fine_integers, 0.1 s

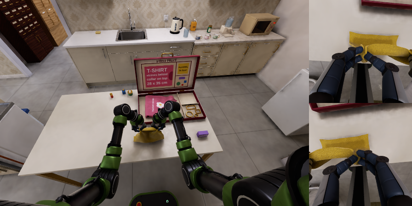R 545 -83 165, 0 0 -100, -1 -100 0, 0, tips 0 -15 143, 12 -1 145, -12 0 145. L 546 62 166, 0 0 -100, -1 -100 0, 0, tips 0 16 143, 12 -2 147, -12 -1 145. Base. Head -6 49. Camera 112 -8 937, 65 -7 -75, -10 -100 0
54490,-8349,16525,31413,-88,-46,0,0,-1452,14335,1152,-71,14474,-1151,-48,14472,54595,6237,16609,-31408,135,4,0,0,1559,14322,1152,-174,14655,-1151,-120,14520,0,0,0,-989,8510

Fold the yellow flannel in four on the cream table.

52667,-8316,14955,31414,-84,-73,0,0,988,13028,1152,-1823,13449,-1152,-1738,13502,52862,6257,15064,-31413,134,0,0,0,-896,13110,1151,2105,13298,-1151,1772,13407,18,-1,0,-981,8509
